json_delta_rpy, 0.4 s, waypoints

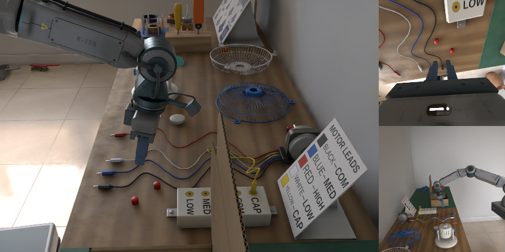R 621 -268 101, -21 1 -98, -22 -97 4, 20. Camera 628 -920 589, 13 83 -54, 99 -15 -1

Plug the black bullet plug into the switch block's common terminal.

{"arm": {"position": {"x": -81.1, "y": 19.4, "z": -53.1}, "rotation": {"roll": 7.3, "pitch": 22.0, "yaw": 3.9}}}
